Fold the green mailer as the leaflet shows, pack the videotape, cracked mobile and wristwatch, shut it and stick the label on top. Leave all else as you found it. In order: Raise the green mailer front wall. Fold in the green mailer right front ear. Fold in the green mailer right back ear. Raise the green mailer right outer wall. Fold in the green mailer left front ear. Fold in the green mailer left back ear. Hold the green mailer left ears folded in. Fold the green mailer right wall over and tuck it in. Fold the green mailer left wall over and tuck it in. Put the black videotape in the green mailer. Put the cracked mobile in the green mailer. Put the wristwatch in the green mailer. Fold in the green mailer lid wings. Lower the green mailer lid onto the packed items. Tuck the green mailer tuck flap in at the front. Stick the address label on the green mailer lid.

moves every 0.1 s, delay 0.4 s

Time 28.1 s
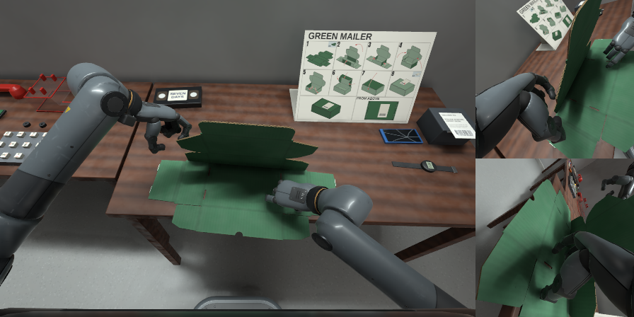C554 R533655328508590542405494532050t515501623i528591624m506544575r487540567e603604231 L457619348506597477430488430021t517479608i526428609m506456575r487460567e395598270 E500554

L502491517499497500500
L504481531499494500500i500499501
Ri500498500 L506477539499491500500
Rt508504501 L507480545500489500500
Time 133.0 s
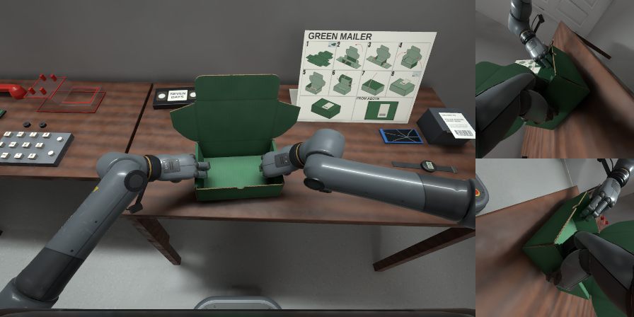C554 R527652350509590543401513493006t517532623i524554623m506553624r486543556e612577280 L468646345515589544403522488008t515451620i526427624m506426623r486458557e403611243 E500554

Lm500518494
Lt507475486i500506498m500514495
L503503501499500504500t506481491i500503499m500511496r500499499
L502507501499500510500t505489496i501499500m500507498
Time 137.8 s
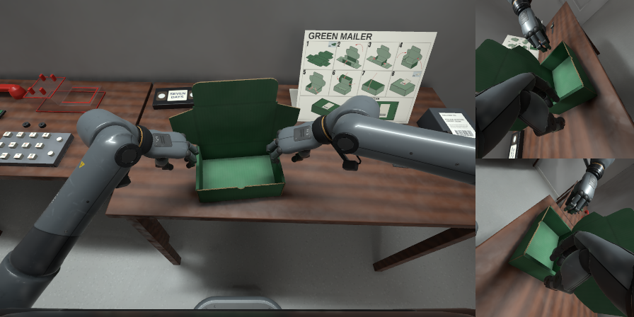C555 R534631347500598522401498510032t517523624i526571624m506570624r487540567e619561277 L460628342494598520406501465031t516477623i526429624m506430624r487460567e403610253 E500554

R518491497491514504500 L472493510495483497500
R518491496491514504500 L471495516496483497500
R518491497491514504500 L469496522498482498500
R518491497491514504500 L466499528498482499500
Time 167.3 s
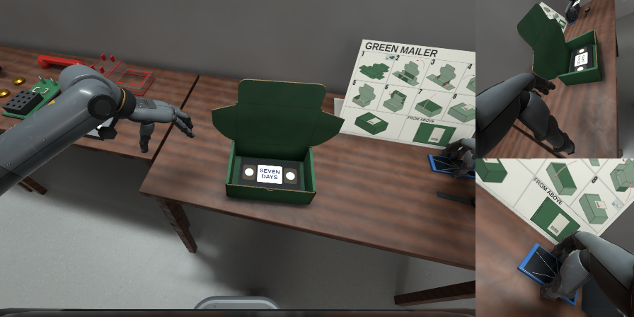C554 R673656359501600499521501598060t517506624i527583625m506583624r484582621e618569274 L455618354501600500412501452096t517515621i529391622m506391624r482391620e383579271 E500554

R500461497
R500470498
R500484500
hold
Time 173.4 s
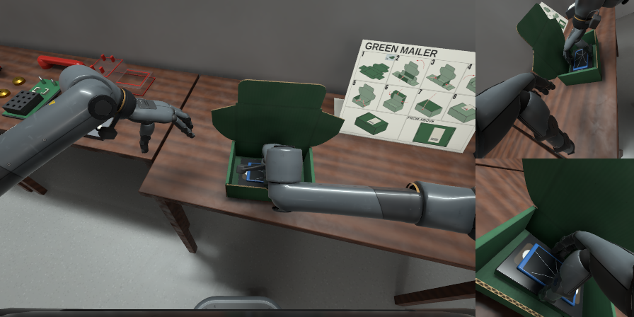C555 R522648349500600499510501599079t517499624i528594625m506595625r483594621e602584288 L455618354501600500412501452096t517515621i529391622m506391624r482391620e383579271 E500554

R536474479500501500500t500504500i500496500m500495500r500495500e532473474
R545487482e534470466
R550496488500502500500t500504500i500496500m500495500r500495500
R552501493t500501500i500499500m500499500
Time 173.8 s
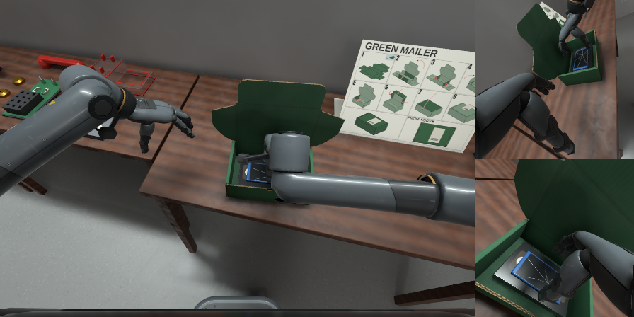C555 R524635347500600499510501599079t517499624i528594625m506595625r483594621e605579287 L455618354501600500412501452096t517515621i529391622m506391624r482391620e383579271 E500554

R553504495499502500500t500507500i500496500m500498500
R552505495499503500500t500501500i500498500
R552504494t500505500i500497500m500498500
R553504494500502499500t500499500i500501500m500499500
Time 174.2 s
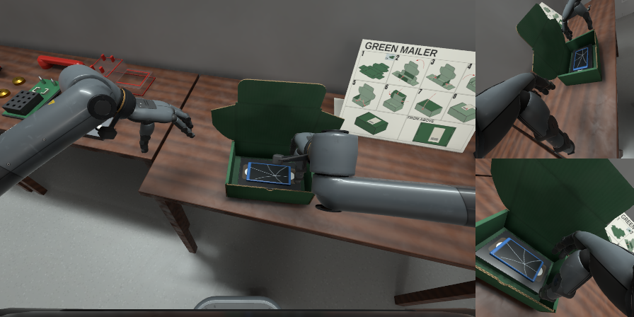C554 R541628340500600500512500599071t517503624i527590625m506590625r484590621e619566274 L455618354501600500412501452096t517515621i529391622m506391624r482391620e382579271 E500554

R553504495500503499500i500501500
R552505495
R552505495500502500500
R552504495500503500500
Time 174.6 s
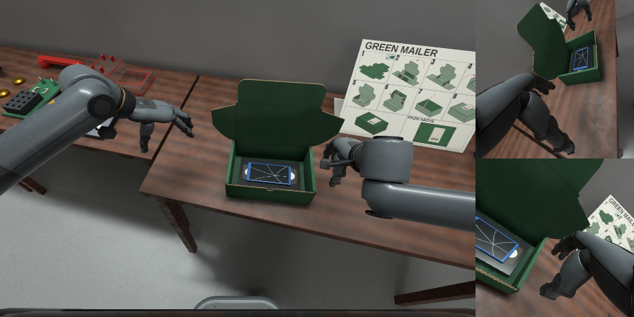C555 R564630337499600499515501599065t517506624i527587625m506588625r484589621e626549258 L455618354501600500412501452096t517515621i529391622m506391624r482391620e383579271 E500554

R552504495
R553504495500502500500
R553505495500503500500
R552504495
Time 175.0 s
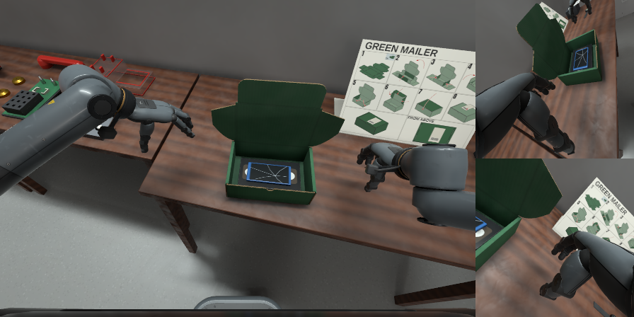C555 R587632335500600499519501598066t517506624i527588625m506588625r484588621e625533248 L455618354501600500412501452096t517515621i529391622m506391624r482391620e383579271 E500554

R553504494500502500500
R552504495500503500500
R544503496
R527502498
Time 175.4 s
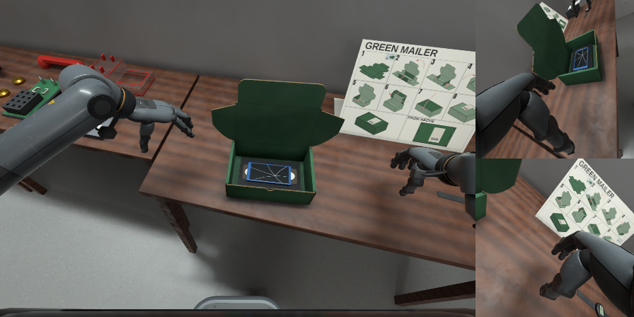C554 R610633332500600499522501597066t517506624i527588625m506588625r484588621e623525244 L455618354501600500412501452096t517515621i529391622m506391624r482391620e383579271 E500554

R516501499501501500500
R512501499m500501500
R512501498500501500500
R513501498
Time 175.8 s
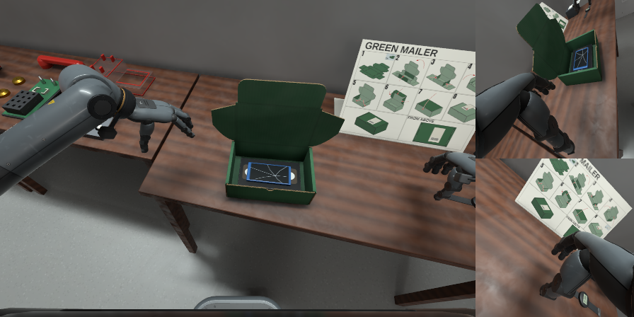C554 R632635330500600499525501597066t517506624i527588625m506588625r484588621e623525243 L455618354501600500412501452096t517515621i529391622m506391624r482391620e382579271 E500554

R514501498
R514501499e503506496
R514501498501501500500e502507495
R517501498e502507496
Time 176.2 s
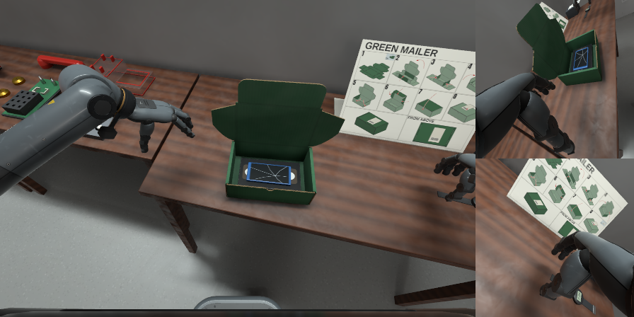C555 R638636329500600499527501596066t517506624i527588625m506588625r484588621e624526243 L455618354501600500412501452096t517515621i529391622m506391624r482391620e383579271 E500554

R520503497e502507498
R521502498500501500500e501505500
R519502498e500502502
R519503496499501500500e500500503
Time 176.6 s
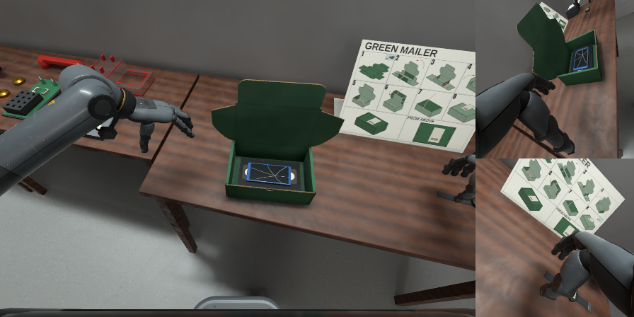C555 R644636329500600499528501596066t517506624i527588625m506588625r484588621e624528242 L455618354501600500412501452096t517515621i529391622m506391624r482391620e382579271 E500554

R521503496e500499506
R528503497500501499500e500500511
R534502498501502499500e501501514
R538502497e502505517
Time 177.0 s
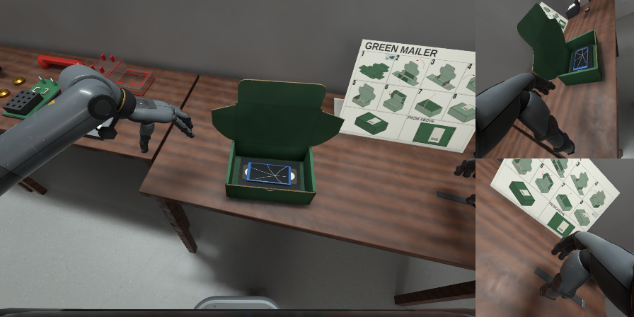C555 R652637328499600499529501596066t517506624i527588625m506588625r484588621e624530242 L455618354501600500412501452096t517515621i529391622m506391624r482391620e382579271 E500554

R540504495500502500500e501508517
R527502497e502509512
R510500500e500503504
hold
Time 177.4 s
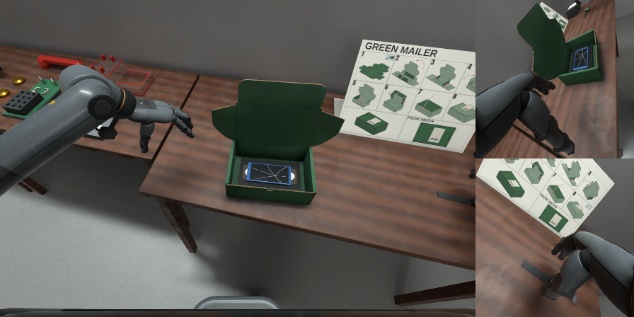C554 R664638326499600499530501595066t517506624i527588625m506588625r484588621e625530247 L455618354501600500412501452096t517515621i529391622m506391624r482391620e383579271 E500554

hold
R500510499
R501522500
R501530500
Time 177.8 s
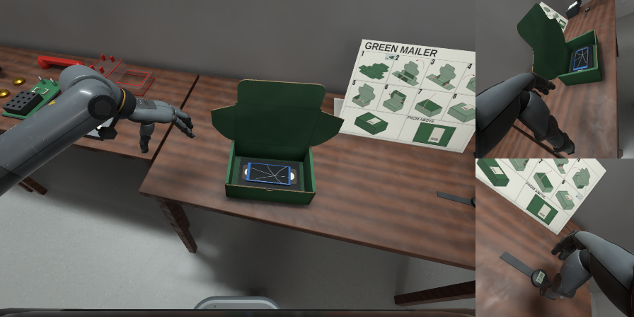C555 R675639325499600499532501595066t517506624i527588625m506588625r484588621e625533252 L454618354501600500412501452096t517515621i529391622m506391624r482391620e382579271 E500554

R501531500
R500528500
R499523499
R500513499
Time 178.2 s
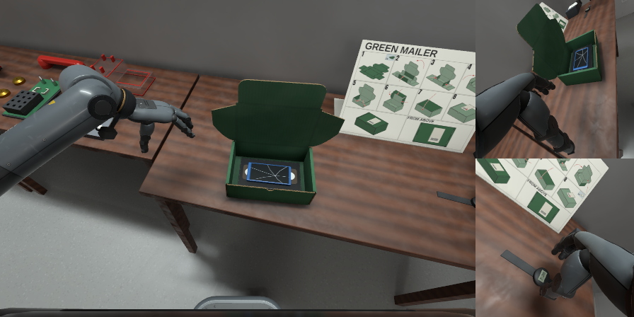C554 R675643325499600499532501595066t517506624i527588625m506588625r484588621e625535255 L455618354501600500412501452096t517515621i529391622m506391624r482391620e383579271 E500554

hold
hold
Rt500502500i500498500m500497500r500497500
Rt500504500i500496500m500495500r500495500
